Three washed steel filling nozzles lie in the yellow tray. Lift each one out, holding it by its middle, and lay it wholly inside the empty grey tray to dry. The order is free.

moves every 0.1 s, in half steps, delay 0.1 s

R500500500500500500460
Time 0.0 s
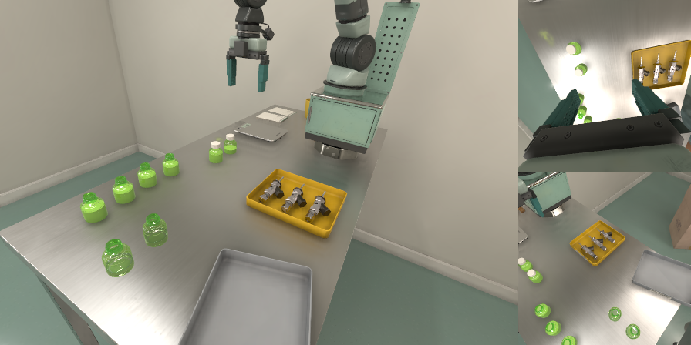C530 R493540438500600500587500450094e549433473

R503504488500500500460
R508510469500502500460
R518520436500510500460
R525530407499522498460
R528538387497534497469
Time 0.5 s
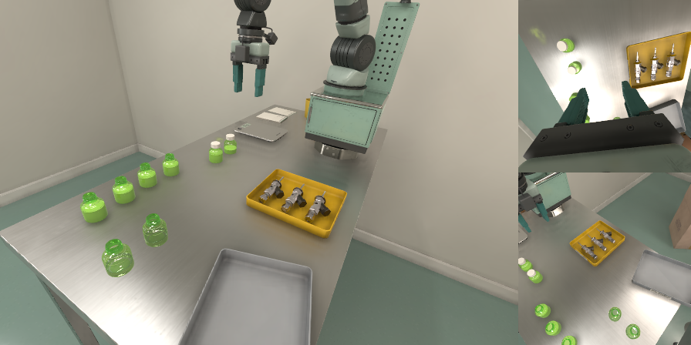C530 R496543429500600500584500446054e548434469

R530542380497542497500
R532542380497546497500
R531542382497548497500
R529542383496546499500
R529544382494548499500
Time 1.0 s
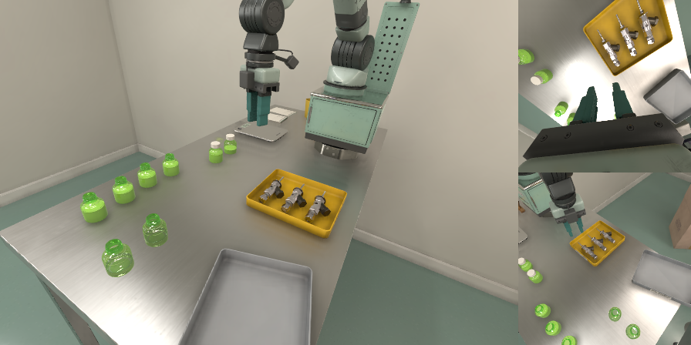C530 R502553401503600497560496420030e545445449

R530546380494548499500
R527546381494548499500
R527548381494548499500
R526550385494548499500
R528554385494546501500
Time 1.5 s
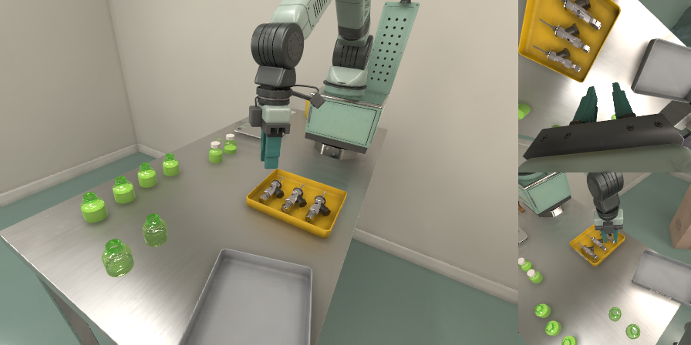C530 R511567366502600492516492402030e549461428

R526558387494548501500
R521560398496540501500
R519566406496532501500
R512558433496520501500
R505546462
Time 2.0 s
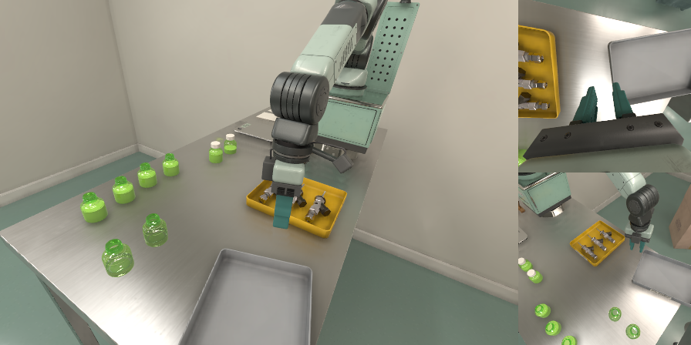C530 R517583339498599489481489403030e554488411

R500528484
hold
hold
hold
hold
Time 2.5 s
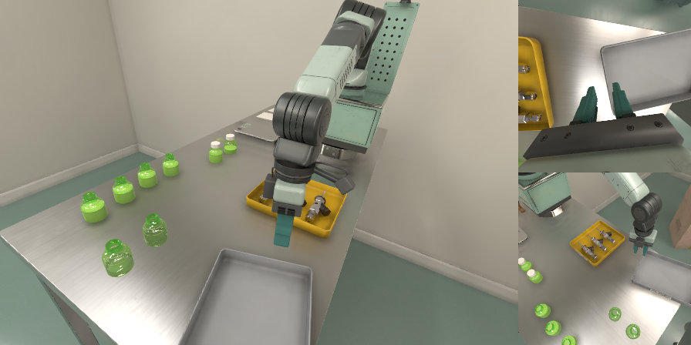C530 R517588335498599488479488403030e554498409

R499524494
R500548490
R500570490498502501500
R499570487
R500558492
R499538496
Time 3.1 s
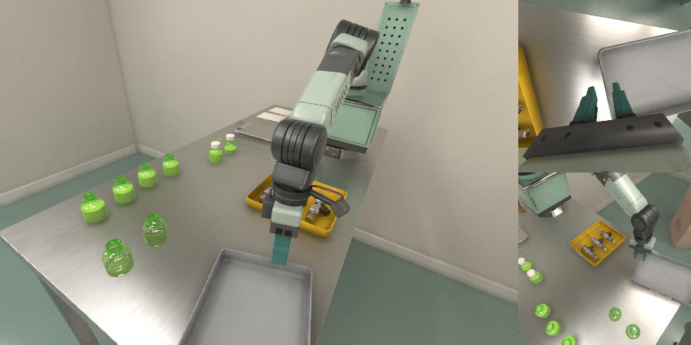C530 R517598334497599487478487403030e553510408

R501516496
hold
R500500500
R500500502500500500470
R500500500
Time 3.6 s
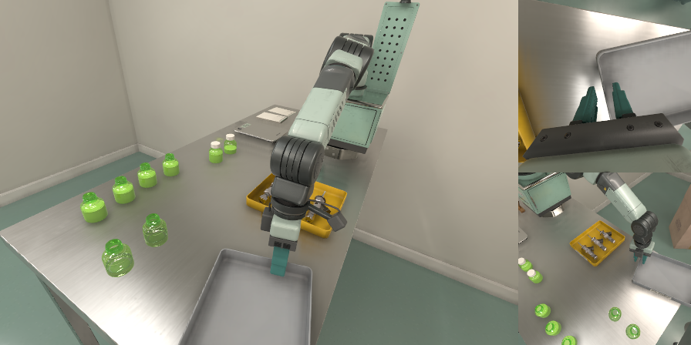C530 R517605332497599487478486403030e553516408

hold
hold
hold
hold
hold
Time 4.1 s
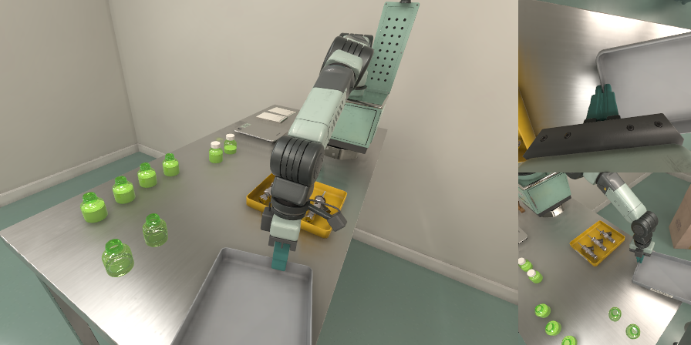C530 R517605333497599487478487403002e552516408

hold
R502500507
R504500516
R511500530
R517500541
R522500553
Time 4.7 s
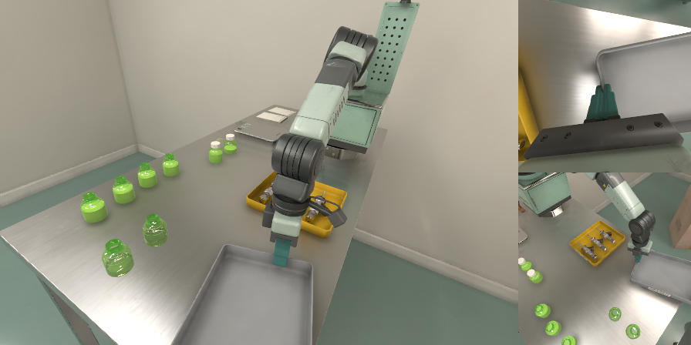C530 R519605336497599487478487403002e554509408

R526500562
R525500560
R523500551
R514500536
R509500523
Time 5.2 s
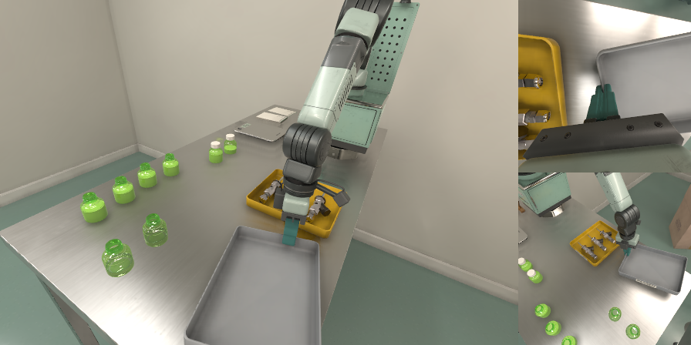C530 R525605350497599487478486403002e557491410

hold
R501500502498500500528
hold
hold
hold
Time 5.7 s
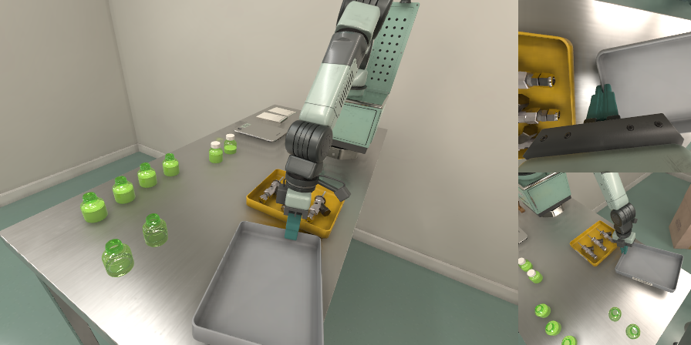C530 R526605353497599487478486403008e557488410

hold
hold
hold
hold
R500482502
R501460504
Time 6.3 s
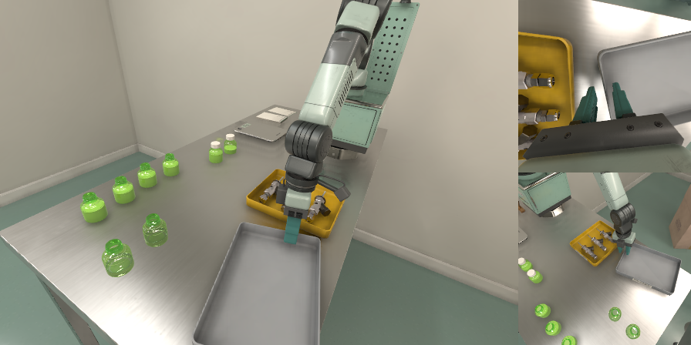C530 R526605353497599486478486403030e557488411

R504434509502494500500
R506418516502488500500
R513428522504472499500
R520450526506458499500
R525466531506450499500
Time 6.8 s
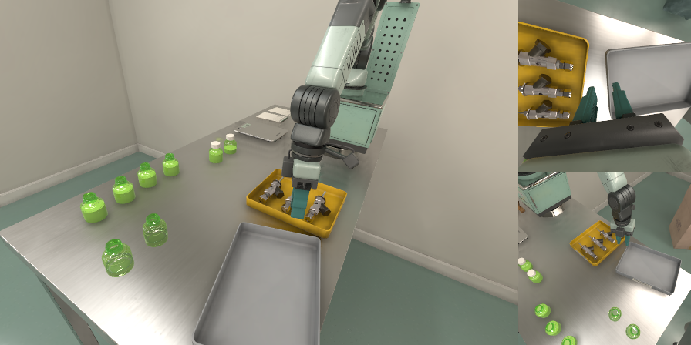C530 R528588357499599488493488401030e558474416

R529474534506448499500
R530484536506450499500
R534490537506450501529
R534494539506448501500
R534498539506448501500
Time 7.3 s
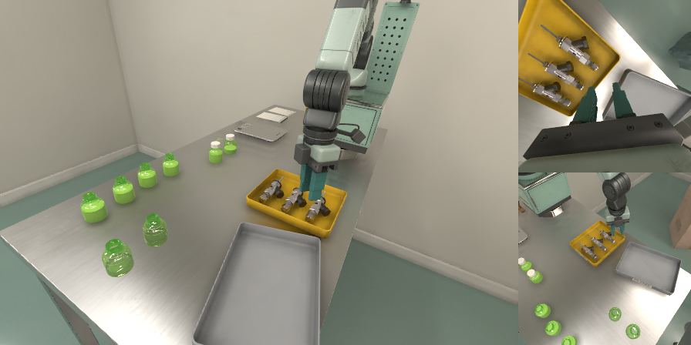C530 R536582367503600493539493408037e557465421

R534502539505450503500
R536504538505450503500
R536510538505450503500
R534514537505452505500
R524520529503466503500
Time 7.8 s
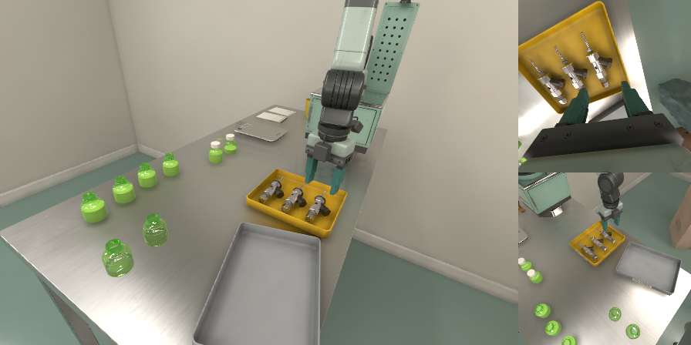C530 R545583376502600499574498433059e559460424

R514522518502482500500
R508516510
R503506503
hold
hold
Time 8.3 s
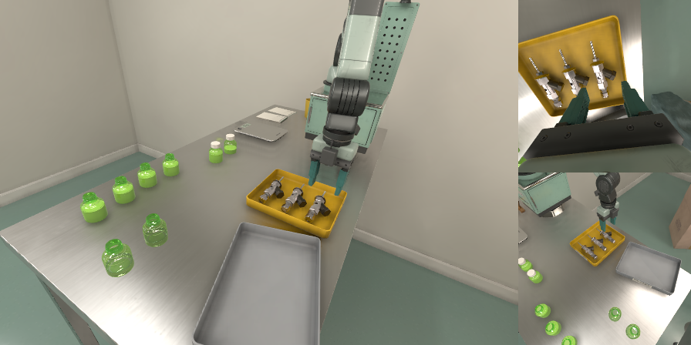C530 R549587380500600500584500446059e560460424

R500514498
R502534499
R502556499500502500500
R502568499
R502564499500502500500
R502554500
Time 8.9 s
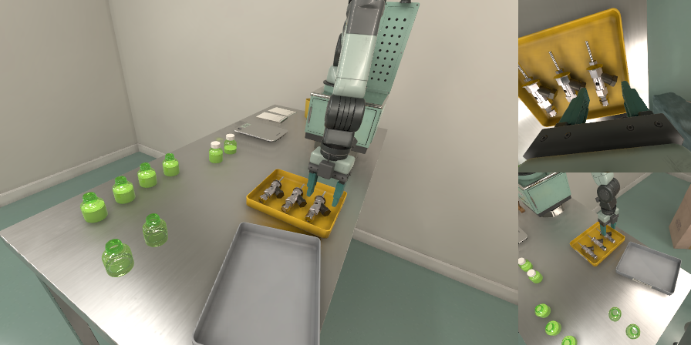C530 R549598380500600500584500445059e559468419

R500536500
R500524500
R498512500
R500508500
hold
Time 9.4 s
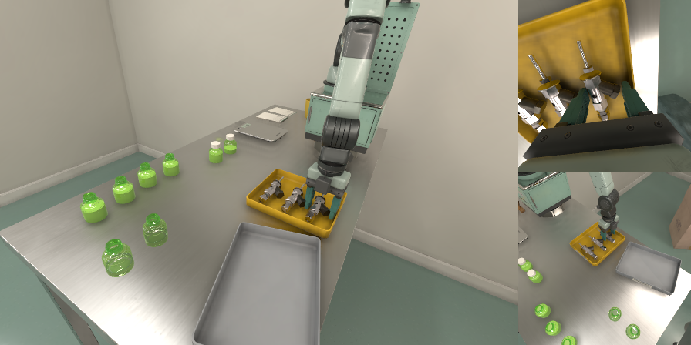C530 R549607380500600500583500445059e558475415

hold
R498498500500500502481
hold
R500500500
hold
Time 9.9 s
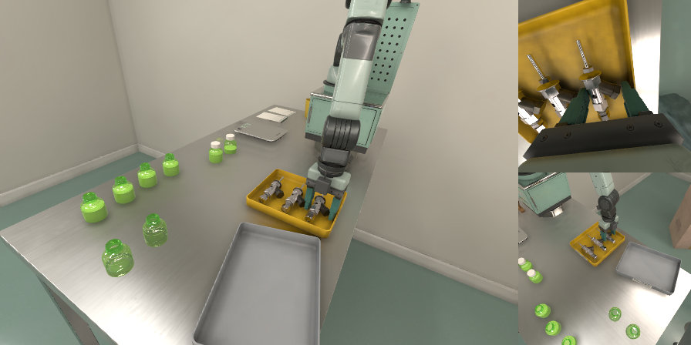C530 R549607380500600500583500445059e559475415

hold
hold
hold
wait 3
R500478500
R500454500500502498500
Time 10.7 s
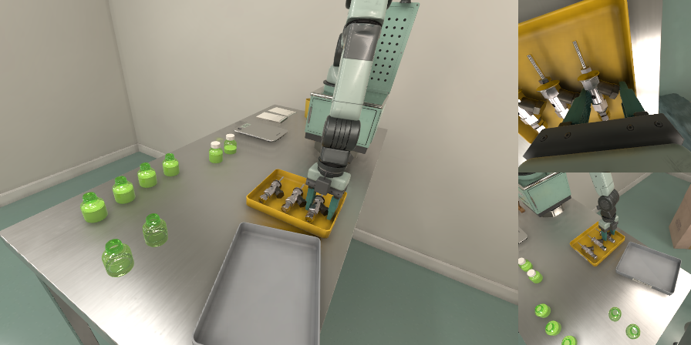C530 R549607380499600500583501445051e559475415

R494424492500510500500
R487406485500522500500
R476416473498536500500
R464436462498548500500
R456460452500552500500
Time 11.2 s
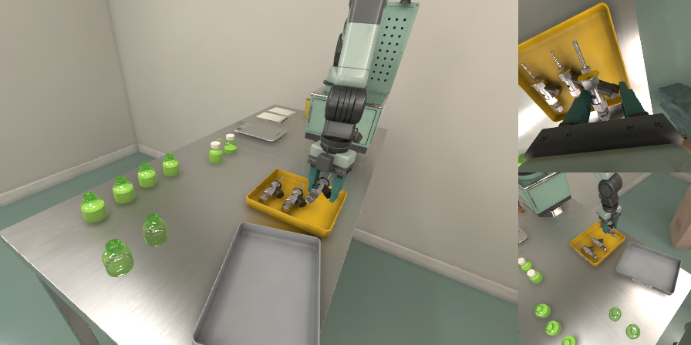C530 R546589377500600499574500432051e561463422

R450472444500554500500
R448486444498554500500
R446494442498556501500
R446498442498554501500
R446500442500554502500
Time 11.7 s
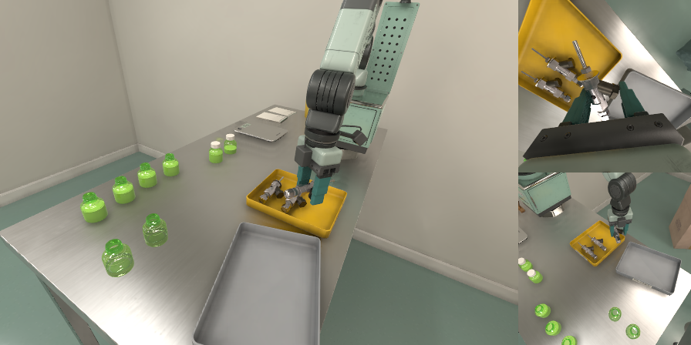C530 R533582363500600499533499405051e560469418

R446502443500554502500
R446504442498552501500
R443512439498552501500
R446518443498546501500
R464524460500528502500
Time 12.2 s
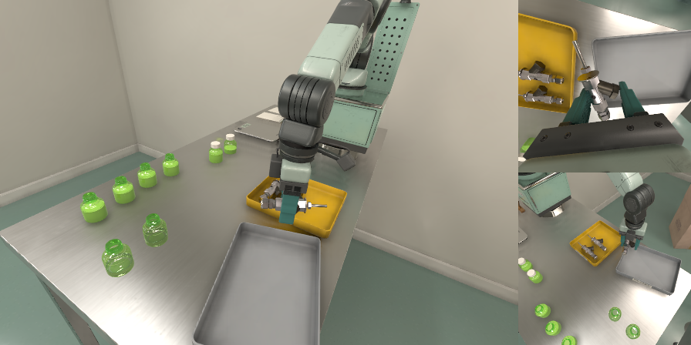C530 R518583348498600499484499401051e556488411

R479524476500514502500
R492516490
R497504497498500500500
hold
hold
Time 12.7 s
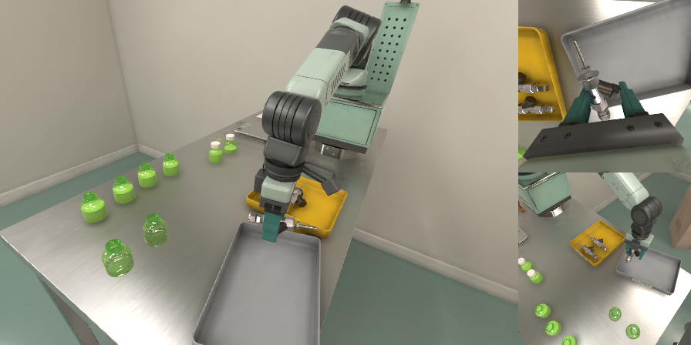C530 R513588342498600499470498405051e552501409

R499514498
R495530495498500500500
R495552497
R497562497496500499500
R498562500
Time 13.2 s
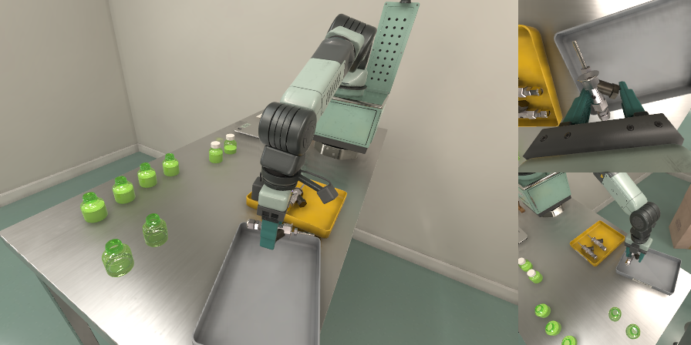C530 R512594341498600498470498405051e551507409

R498552500
R500532498
R502520499
R500510500
R500506500500500498512
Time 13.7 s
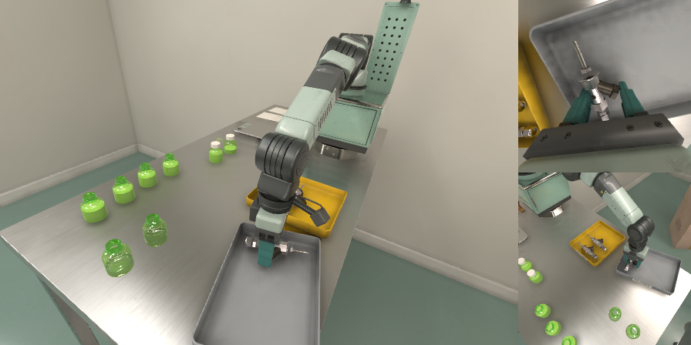C530 R512606341498600497470496405051e549517409

hold
R500500500500500500500
hold
hold
hold
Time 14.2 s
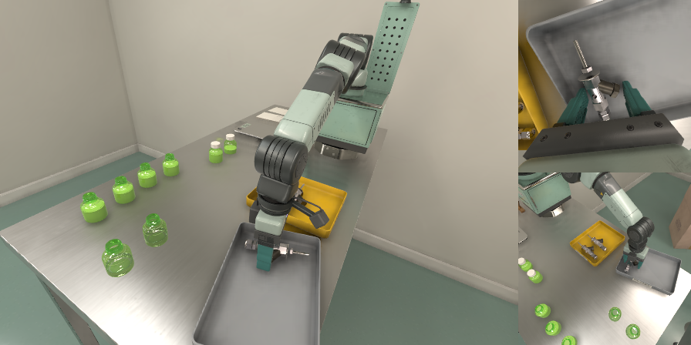C530 R512607341499600497470497405063e549518409

R501480502
R501452502500498500500
R504418507500492502500
R507400520501484502500
R517412539503470505500
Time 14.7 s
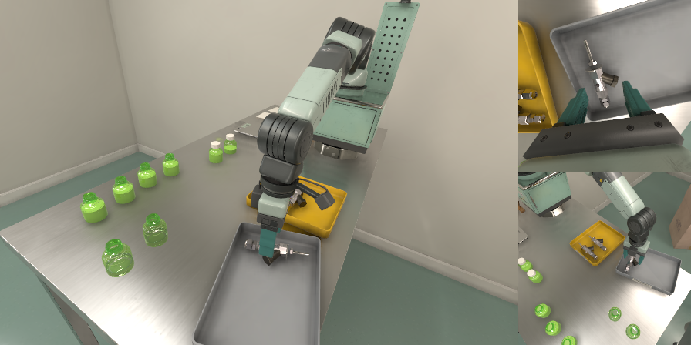C530 R513598342498600497472496404063e551507409

R525438560504454509496
R532464570503446511500
R533480576502446511500
R535492576502446509500
R536498579502444511500
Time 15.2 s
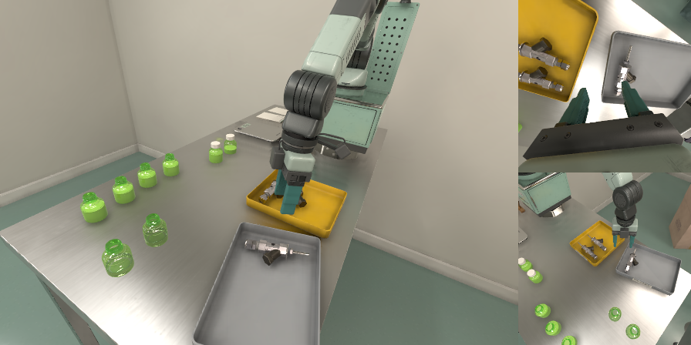C530 R520582359491599495517497402059e558476415

R537500577500446510500
R537500577498446510500
R535502576498446510500
R537506577498446510500
R537512577496448507500
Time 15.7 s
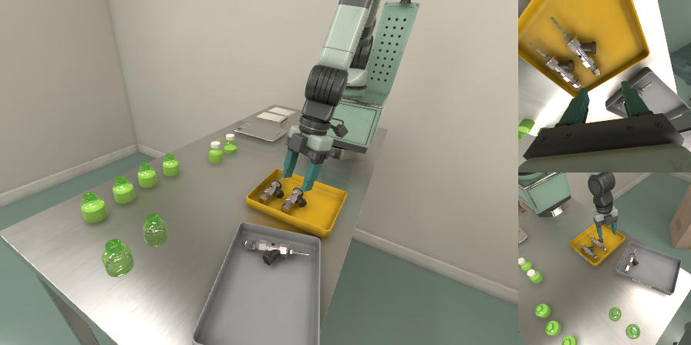C530 R530582378485598487563499422059e561458425

R536518571495454505500
R524526551497470503500
R512528526500488502500
R503520511
hold
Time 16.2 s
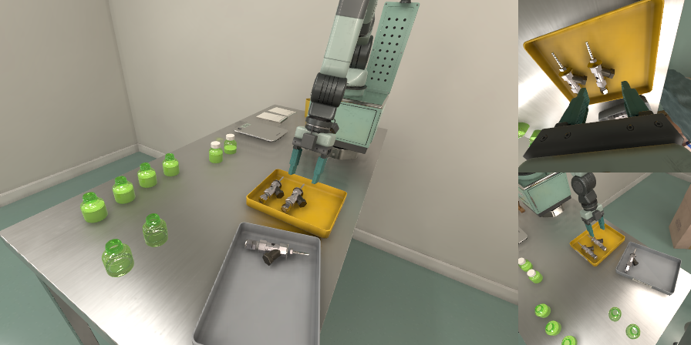C530 R536588392486597480582500443059e560454429

hold
hold
R500514498498500501500
R499532496493498504500
R496552493490498506500
R493562488490498508500
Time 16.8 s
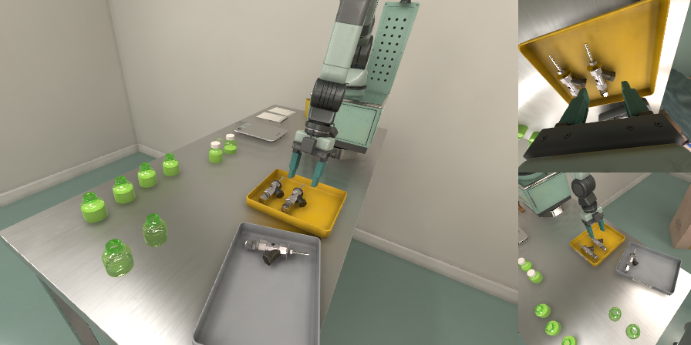C530 R536591391485596478583500444059e560457426

R491560485
R491548485498500501500
R492534490
R495520495
R499510498
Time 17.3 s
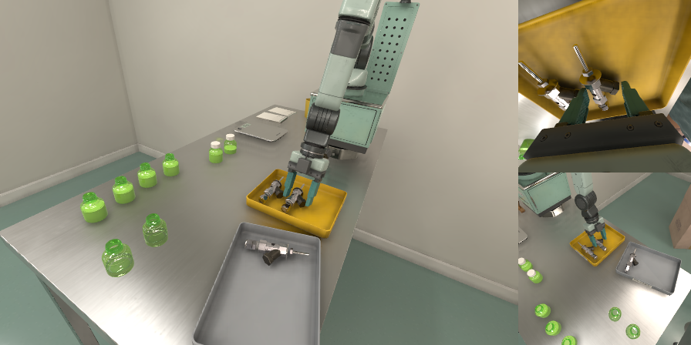C530 R534605388482595474583500444059e558470418

R499504498
R500502498
hold
R500500500500500500481
R500500502
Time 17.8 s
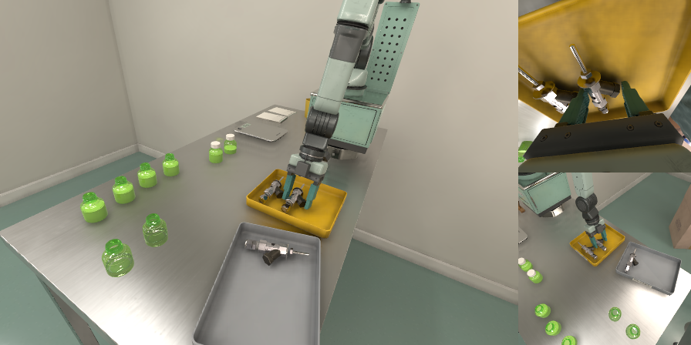C530 R534606388482595473583500444059e558472417

hold
hold
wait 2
R500478500
R500450498
R498416483498498501500
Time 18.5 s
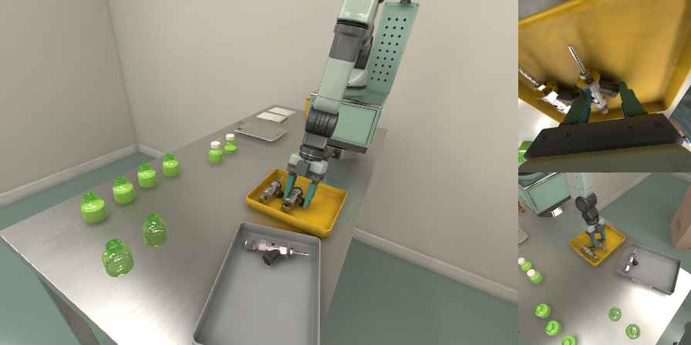C530 R534605388482595474583500444051e558470418

R494394466498496501500
R486408431498490501500
R480434396498486501500
R477464375497484503500
R474486370495484503500
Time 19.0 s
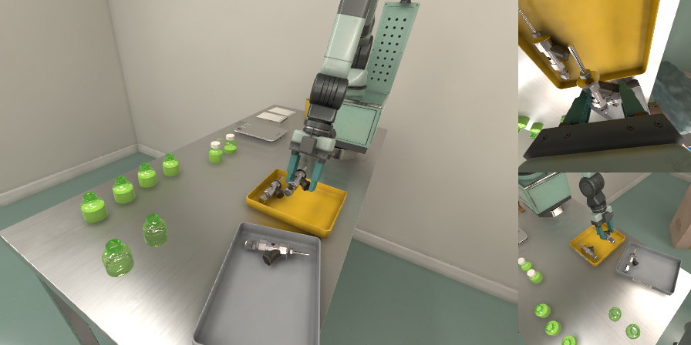C530 R531583374483594471586500450051e559457427

R474498370493484502500
R475500368493486502500
R477500369495486503500
R477502369496484501500
R479508384496486501500
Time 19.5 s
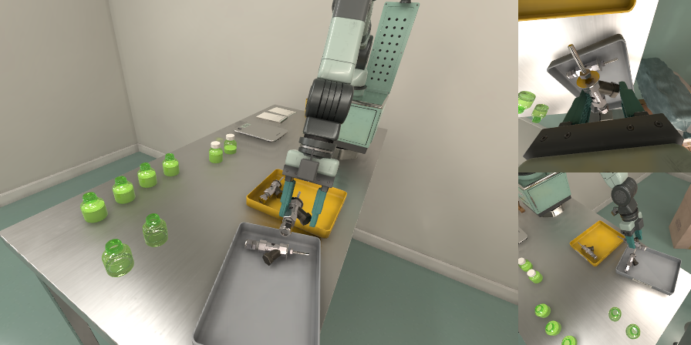C530 R524582339485593465593500462051e553474418

R481514394496490501500
R488522425496494501500
R493526455496496501500
R495522478
hold
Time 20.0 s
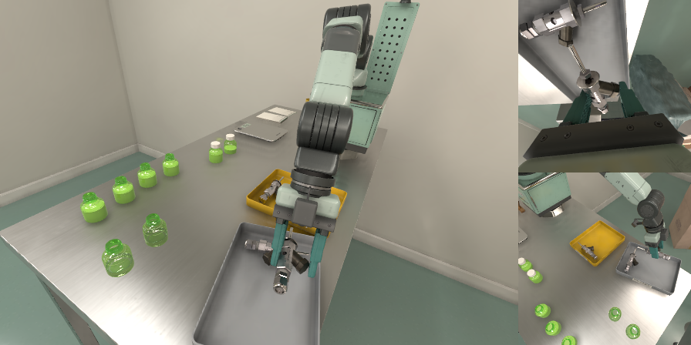C530 R520586316488592462595500470051e550501410

hold
hold
R500514500
R500530500
R500552500
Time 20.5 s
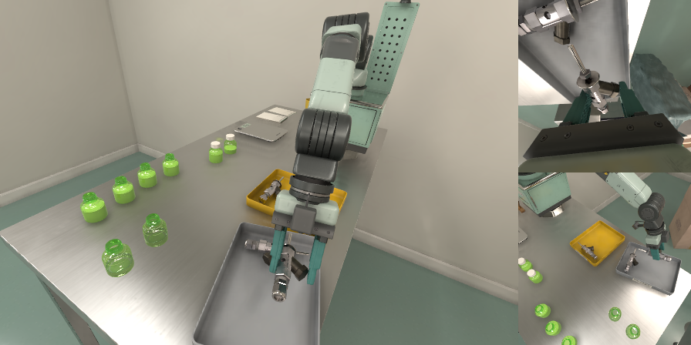C530 R519588315488591461595500470051e550504410

R500562500
R502562500
R500550500
R500534500
R500522500
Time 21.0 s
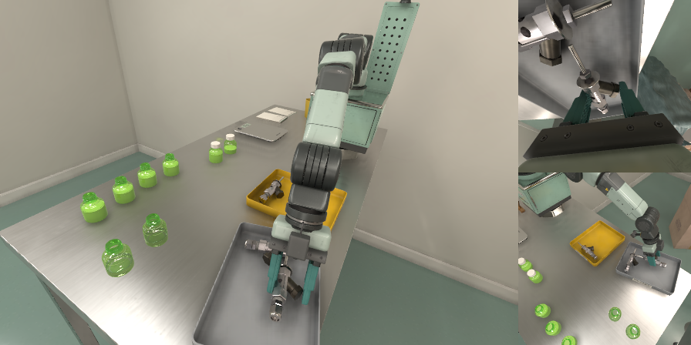C530 R520603315488591461595500470051e550516409

R500510498
R500506500500500500512
hold
hold
hold
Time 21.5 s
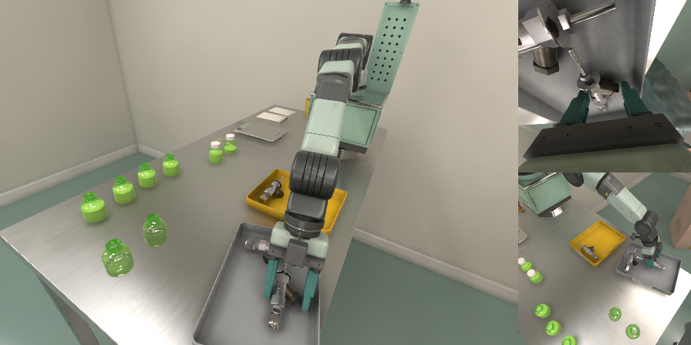C530 R520606315488592462595500470063e551520409

hold
hold
R502482507
R504458516
R508428533
R510410552502502500500e490354524
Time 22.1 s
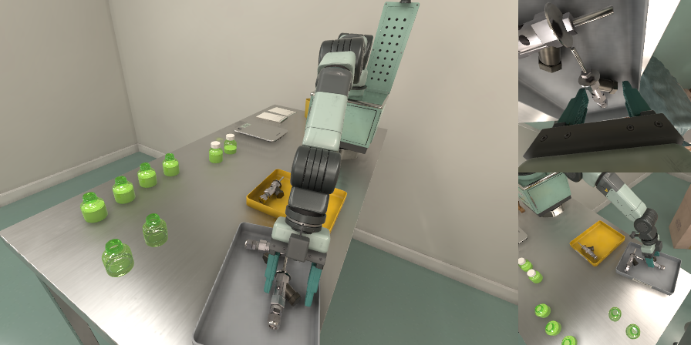C530 R520604316488591461595500470063e550512409

R508410578504508499500
R506432600507512498496
R504456616509512496500
R501476624509514496500
R496490627509514496500
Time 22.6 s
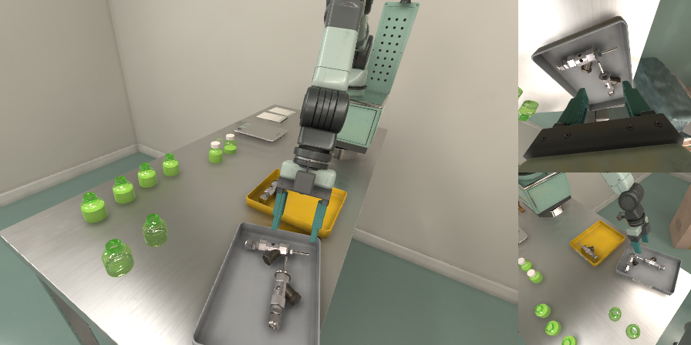C530 R522583338486593465593500464059e549476418

R497498629509514496500
R497502631509516496500
R497502629509516496500
R496504627509514496500
R496506627510514494500
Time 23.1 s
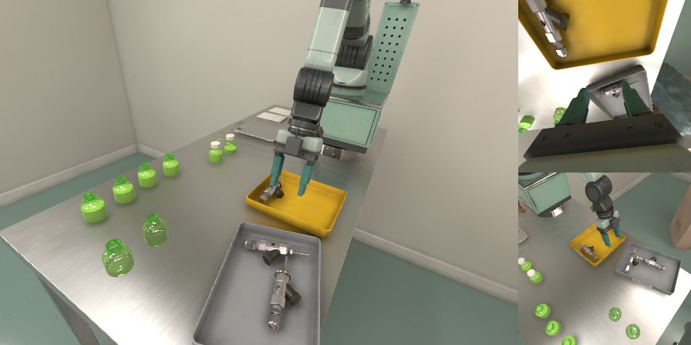C530 R522582371485595473587500452059e550459430

R496512618507512496500
R496520600505508497500
R495526563
R494528532502502499500
R498518510
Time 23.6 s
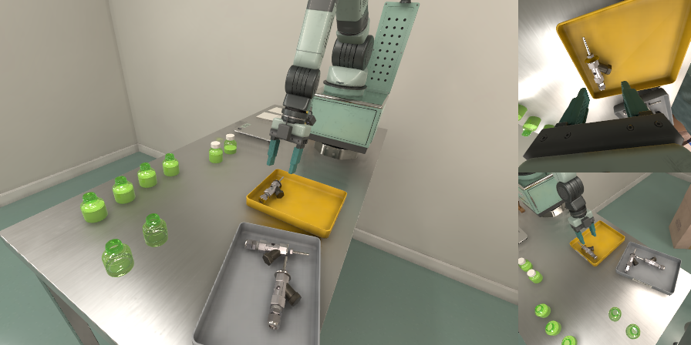C530 R521585398486597479583500444059e546453437

R500506502
hold
hold
R500514500495500503500
R502532500490498508500
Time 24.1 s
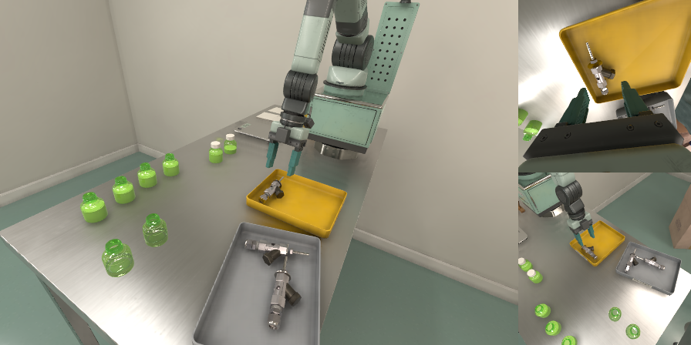C530 R521588400486597480583500444059e545455436

R499550496483498512500
R495558488480498514500
R491558485487498509500
R489548485495500503500
R491536485
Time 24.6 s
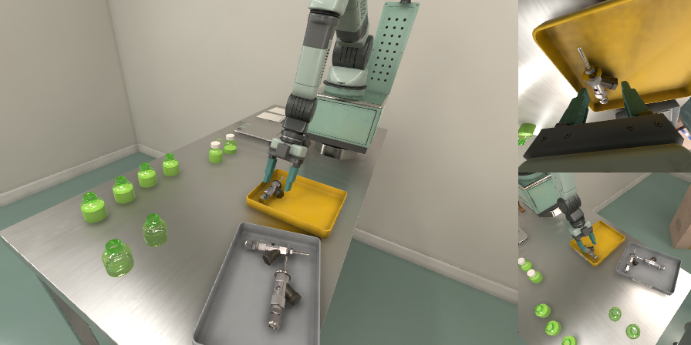C530 R519602398478592468584500445059e545466427

R496524491
R499512496
R499506498
hold
hold
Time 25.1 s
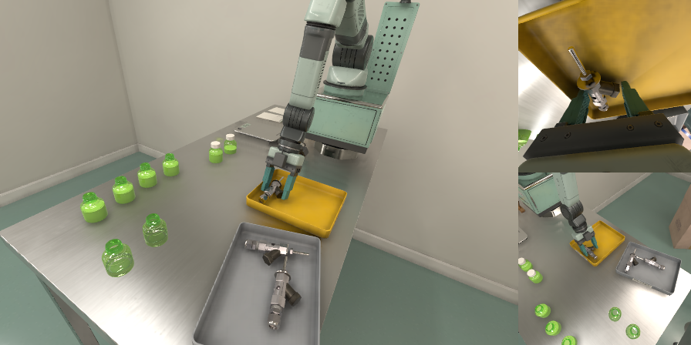C530 R518606396478592467583500445059e543472424

R500500500500500500481
hold
hold
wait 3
R500480500
R500456498
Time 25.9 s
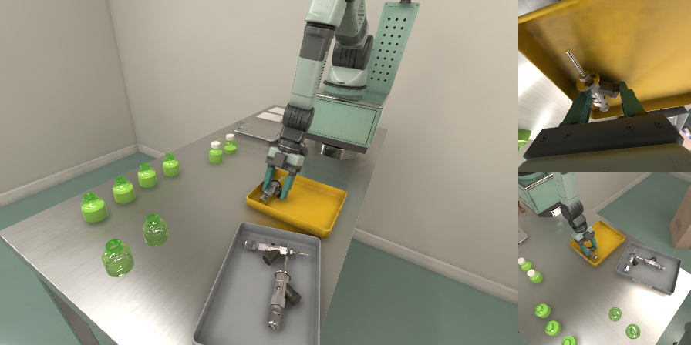C530 R518606396478592468583500445051e543472424

R498424489500498500500
R496402476500496500500
R487406443498494501500
R480430413497490503500
R475458391497488503500
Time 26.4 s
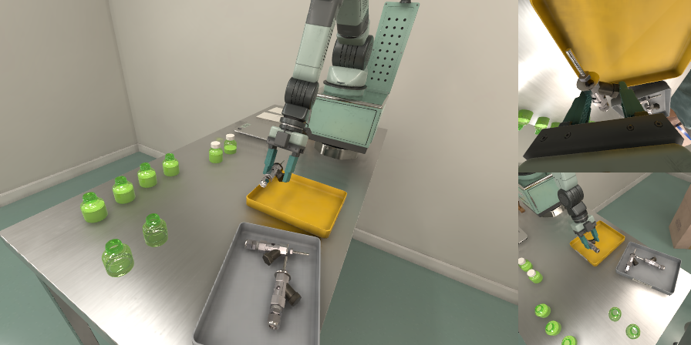C530 R517587390479592466585500447051e547457433

R475480383497488503500
R474494380497488503500
R475496376495486505500
R472498378495488505500
R474500380495488503500
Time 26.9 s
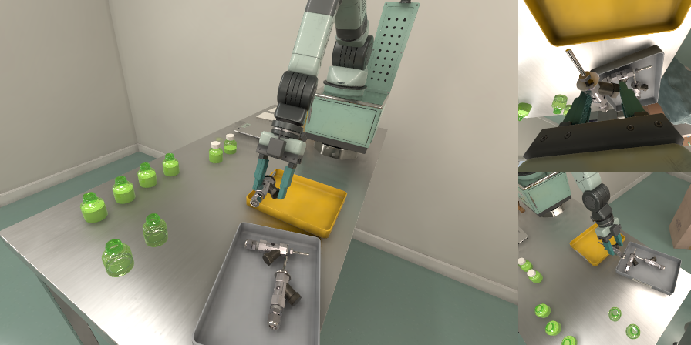C530 R510581359480590462590502457051e544465428

R475502376495488503500
R474504380495488503500
R476510387497490503500
R479516402497492503500
R488524433
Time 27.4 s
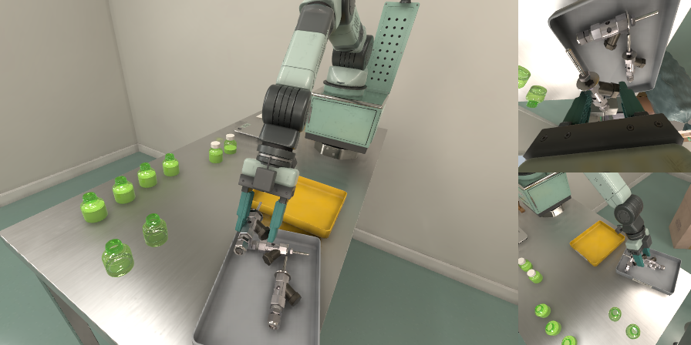C530 R503582328482589458594503466051e540488418

R492526465
R495518486
hold
hold
hold
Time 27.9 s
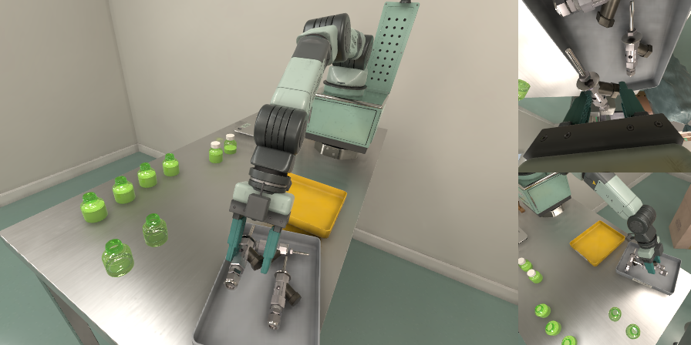C530 R501587319482588457595503468051e541505414

R500514500
R500530500
R502552500
R500560498
R500562500
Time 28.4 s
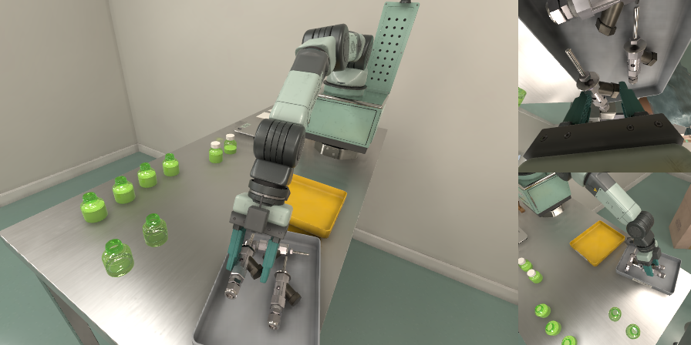C530 R501595319482589457595503468051e541509414

R500550500
R500534500
R500520500
R500510500
R499504498500498500512
